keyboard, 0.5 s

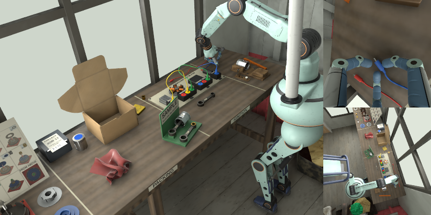R 272 931 1780, 40 87 27, -74 49 -47, 26, tips 0 -21 133, 18 10 132, -19 10 132. Base. Camera 947, -6 58 81, 99 11 0

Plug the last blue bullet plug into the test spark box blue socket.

> a9 f10 s6 i3 e4 l5 x1
